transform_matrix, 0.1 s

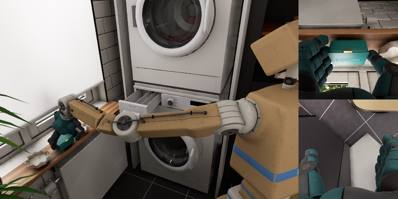R 372 -258 494, 0 0 -100, 0 100 0, 156, tips 0 -96 181, 43 93 184, 14 93 184, -14 93 184, -43 93 184. L 554 858 767, 31 30 -90, -71 71 0, 92, tips 0 60 180, 43 -57 183, 14 -58 183, -14 -58 183, -43 -57 183. Camera -418 663 1424, 85 -25 -46, -31 -95 -5
right matrix: -1.000 0.000 -0.003 0.372 0.000 1.000 -0.003 -0.258 0.003 -0.003 -1.000 0.494; gripper: 0.156; thumb: 0.000 -0.096 0.181; index: 0.043 0.093 0.184; middle: 0.014 0.093 0.184; ring: -0.014 0.093 0.184; little: -0.043 0.093 0.184
left matrix: -0.636 -0.707 0.309 0.554 -0.639 0.707 0.303 0.858 -0.433 -0.004 -0.902 0.767; gripper: 0.092; thumb: 0.000 0.060 0.180; index: 0.043 -0.057 0.183; middle: 0.014 -0.058 0.183; ring: -0.014 -0.058 0.183; little: -0.043 -0.057 0.183

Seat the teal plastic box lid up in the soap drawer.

right matrix: -1.000 0.000 -0.001 0.372 0.000 1.000 -0.001 -0.258 0.001 -0.001 -1.000 0.494
left matrix: -0.648 -0.694 0.313 0.556 -0.628 0.720 0.297 0.832 -0.431 -0.004 -0.902 0.800; gripper: 0.077; thumb: 0.000 0.046 0.180; index: 0.043 -0.051 0.183; middle: 0.014 -0.051 0.183; ring: -0.014 -0.051 0.183; little: -0.043 -0.051 0.183
